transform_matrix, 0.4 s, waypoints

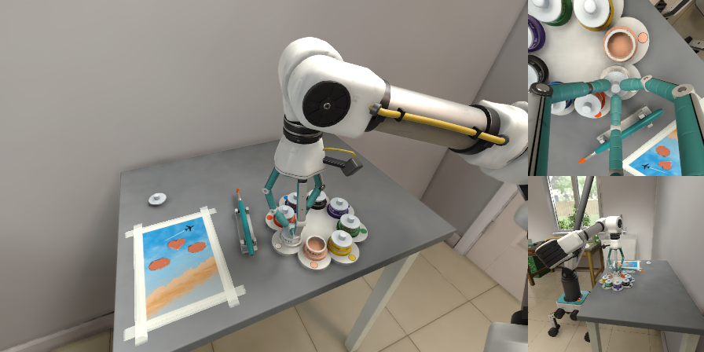R 534 -255 51, 0 0 -100, -19 98 0, 14, tips 0 -15 198, 11 6 198, -11 6 198. Base. Camera 246 -69 441, 72 -31 -62, -39 -92 1
matrix: -0.983 -0.185 -0.002 0.534 -0.185 0.983 0.002 -0.255 0.002 0.002 -1.000 0.051; gripper: 0.014; thumb: 0.000 -0.015 0.198; index: 0.011 0.006 0.198; middle: -0.011 0.006 0.198
base: 0.000 0.000 0.000

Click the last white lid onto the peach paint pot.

matrix: -0.983 -0.186 -0.002 0.584 -0.186 0.983 0.000 -0.203 0.001 0.001 -1.000 0.088; gripper: 0.038; thumb: 0.000 -0.025 0.199; index: 0.023 0.013 0.200; middle: -0.021 0.012 0.199
